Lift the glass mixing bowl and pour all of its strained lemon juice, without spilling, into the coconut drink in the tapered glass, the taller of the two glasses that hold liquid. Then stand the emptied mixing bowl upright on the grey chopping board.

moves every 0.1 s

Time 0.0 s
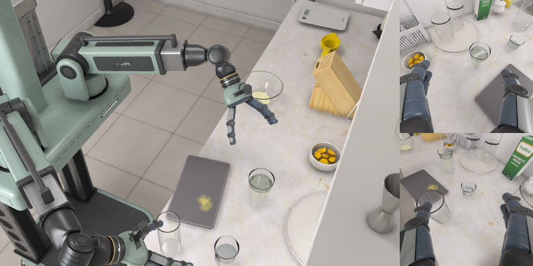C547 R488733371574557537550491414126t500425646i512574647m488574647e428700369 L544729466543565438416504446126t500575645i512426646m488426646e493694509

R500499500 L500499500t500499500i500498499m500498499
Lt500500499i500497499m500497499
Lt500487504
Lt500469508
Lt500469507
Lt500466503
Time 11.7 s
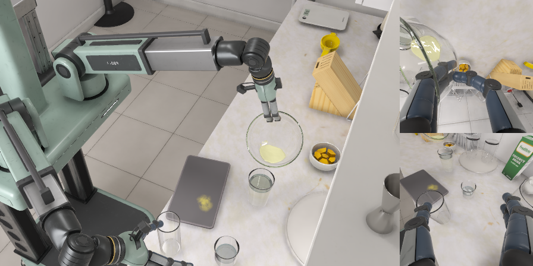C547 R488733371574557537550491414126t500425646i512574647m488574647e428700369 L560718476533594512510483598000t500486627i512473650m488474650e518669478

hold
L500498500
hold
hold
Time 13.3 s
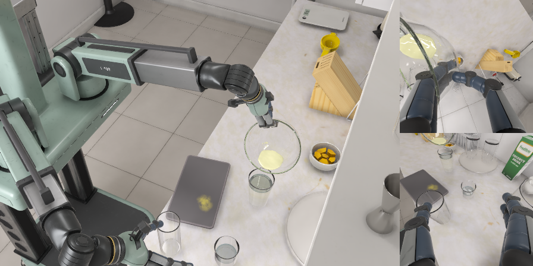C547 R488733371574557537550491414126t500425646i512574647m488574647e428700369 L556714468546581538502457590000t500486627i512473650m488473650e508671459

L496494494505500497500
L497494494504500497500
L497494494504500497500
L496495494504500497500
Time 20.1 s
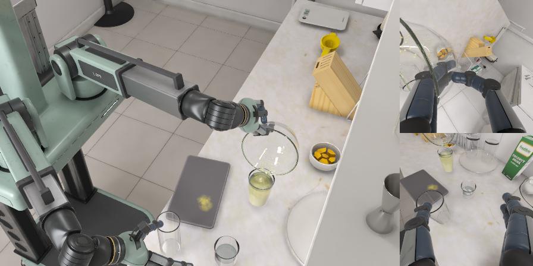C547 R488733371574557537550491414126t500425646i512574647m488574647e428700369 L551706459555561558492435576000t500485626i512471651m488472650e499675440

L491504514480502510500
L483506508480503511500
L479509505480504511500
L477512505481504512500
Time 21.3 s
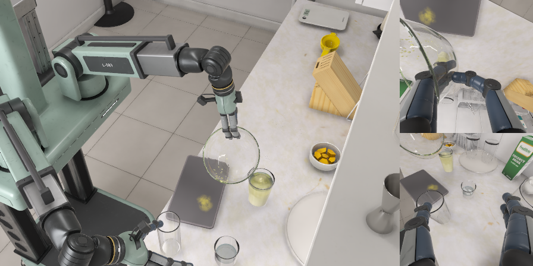C547 R488733371574557537550491414126t500425646i512574647m488574647e428700369 L529725464524597495517501599000t500485626i512472651m488472650e494674478

L476531504480504512500
L476534504480504512500
L476536504480504512500
L476538504480503512500
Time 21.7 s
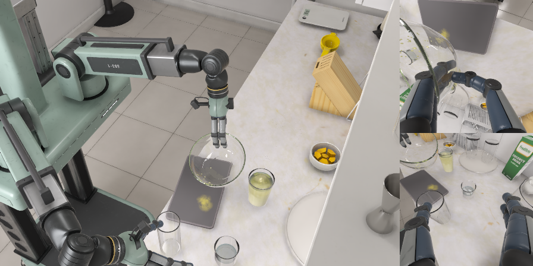C547 R488733371574557537550491414126t500425646i512574647m488574647e428700369 L520737464510595472520526595000t500485625i512472651m488473650e492685491

L476541505480503513500
L477544505481504512500
L478547504482504511500
L483546503485503509500
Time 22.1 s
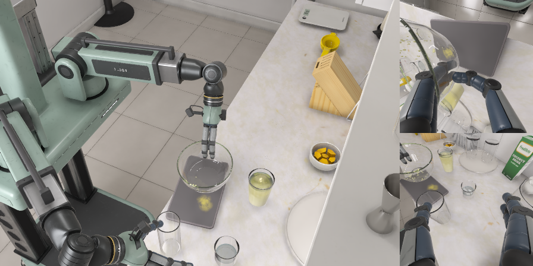C547 R488733371574557537550491414126t500425646i512574647m488574647e428700369 L512753465495587451518549585000t500486626i512473650m488474650e491702502

L488543502489502506500
L494535502494501504500
L497527501
L499517501
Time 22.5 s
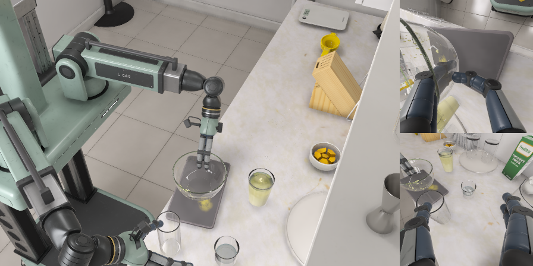C547 R488733371574557537550491414126t500425646i512574647m488574647e428700369 L508767465489582444517557580000t500486626i512472650m488473650e491715505

L499511501499500500500
hold
hold
L500499500
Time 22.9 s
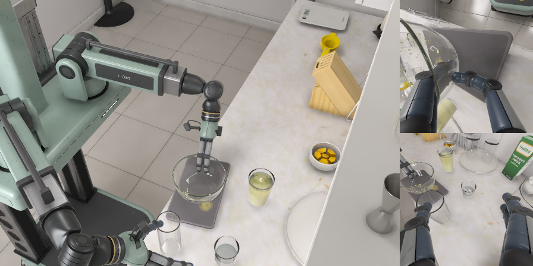C547 R488733371574557537550491414126t500425646i512574647m488574647e428700369 L508770465489582444517557580000t500485625i512472650m488473650e491717506

hold
hold
L500499500499500501500
hold
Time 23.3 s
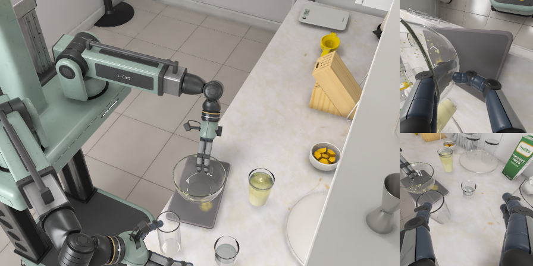C547 R488733371574557537550491414126t500425646i512574647m488574647e428700369 L508770465489582443517558580000t500486626i512473650m488474650e491717506

Lt500518516i500479500m500480500
Lt500529520i500476500m500476501
L500499501499500500500t500530520i500476500m500476500
L500500501t500518508i500476497m500476497
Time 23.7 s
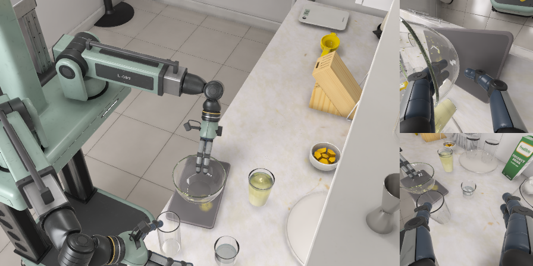C547 R488733371574557537550491414126t500425646i512574647m488574647e428700369 L508770465489581443516558580039t500509644i512452651m488454651e491717506

L500500500500500500500t500499499i500480497m500481497
Lt500493497i500485497m500486498
Lt500496500i500489498m500491499
Lt500499501i500492498m500492499
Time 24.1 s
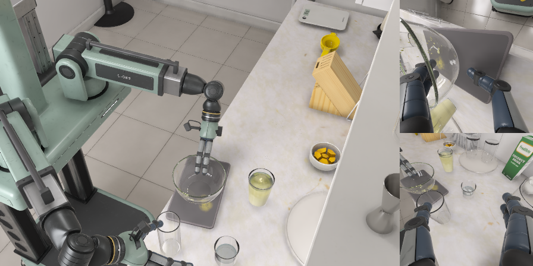C547 R488733371574557537550491414126t500425646i512574647m488574647e428700369 L508770465489581443516558580059t500509644i512432648m488435648e491718506

Li500494499m500492499
Lm500494499
hold
hold
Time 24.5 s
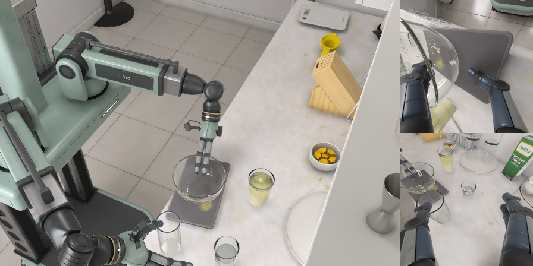C547 R488733371574557537550491414126t500425646i512574647m488574647e428700369 L508770465489581443516558580066t500509645i512426647m488426647e491718506

hold
hold
L500500500
hold
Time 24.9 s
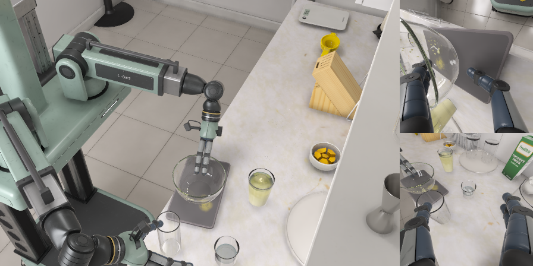C547 R488733371574557537550491414126t500425646i512574647m488574647e428700369 L508770465489581443516558580066t500509645i512426647m488426647e491718506

hold
hold
L502490507
L504479515
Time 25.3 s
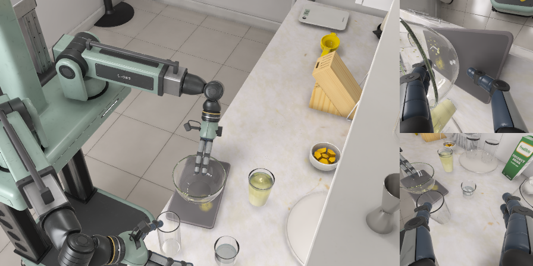C547 R488733371574557537550491414126t500425646i512574647m488574647e428700369 L508770465489581443516558580066t500509645i512426647m488426647e491717506

L506466521
L506458522
L504451518
L503447513
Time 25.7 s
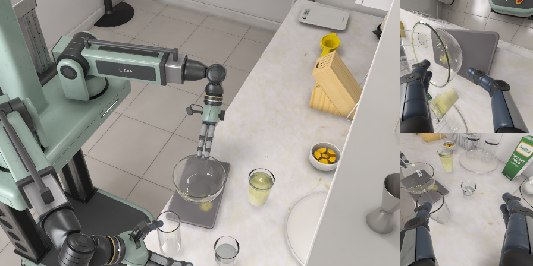C547 R488733371574557537550491414126t500425646i512574647m488574647e428700369 L510756472489581443516558580066t500509645i512426647m488426647e492707512

L501445507
L501447503
L500454501
L500462500
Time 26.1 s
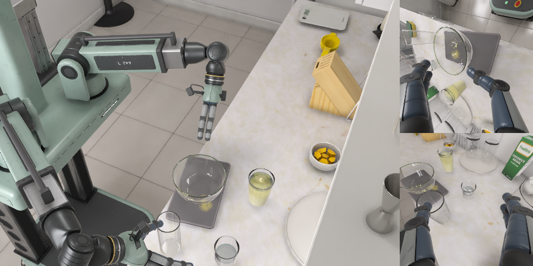C547 R488733371574557537550491414126t500425646i512574647m488574647e428700369 L510738474489582443516558580066t500509645i512426647m488426647e493693513

L500476500
hold
hold
L500499500
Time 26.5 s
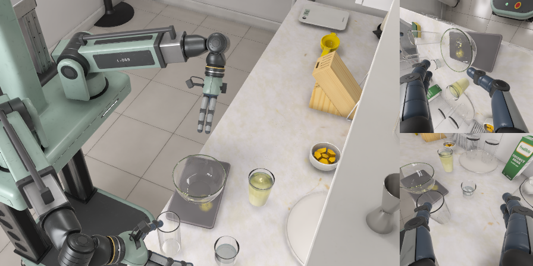C547 R488733371574557537550491414126t500425646i512574647m488574647e428700369 L510732474489581443516558580066t500509645i512426647m488426647e493688513

hold
hold
hold
hold
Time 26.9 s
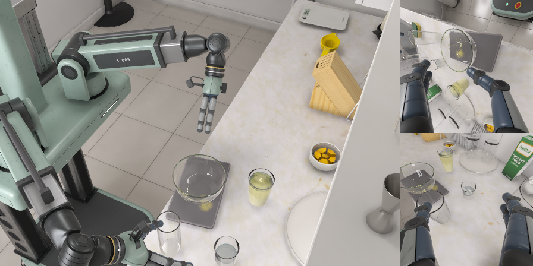C547 R488733371574557537550491414126t500425646i512574647m488574647e428700369 L510732474489581443516558580066t500509645i512426647m488426647e493688513

hold
hold
hold
hold
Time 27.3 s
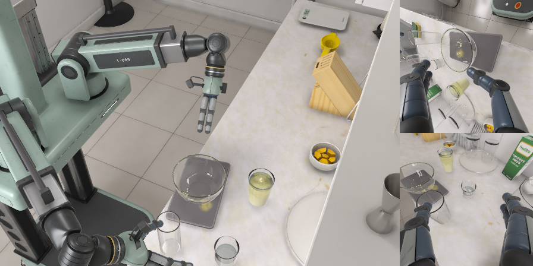C547 R488733371574557537550491414126t500425646i512574647m488574647e428700369 L510732474489581443516558580066t500509645i512426647m488426647e493688513

hold
hold
hold
hold
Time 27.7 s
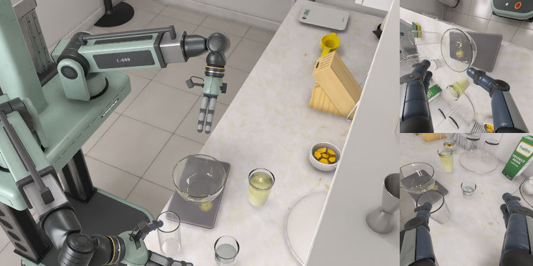C547 R488733371574557537550491414126t500425646i512574647m488574647e428700369 L510732474489581443516558580066t500509645i512426647m488426647e493688513

hold
hold
hold
hold
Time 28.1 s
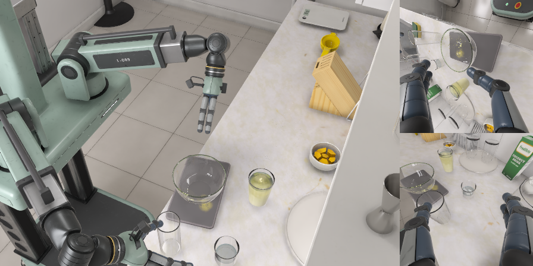C547 R488733371574557537550491414126t500425646i512574647m488574647e428700369 L510732474489581443516558580066t500509645i512426647m488426647e493688513

done
